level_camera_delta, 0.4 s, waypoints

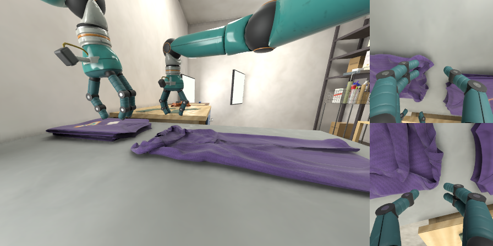R -48 61 535, -1 99 12, -90 -6 44, 49, tips 0 -34 146, 12 32 147, -12 33 147. L -180 39 313, 9 99 8, -96 7 27, 49, tips 0 34 146, 12 -33 147, -12 -33 147. Base. Head -26 12. Camera 164, 0 21 98, 100 0 0

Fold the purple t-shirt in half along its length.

R499500500500501500501t500500500i500500500m500500500 L501500500500499500498t500499500i500501500m500501500 B500500500
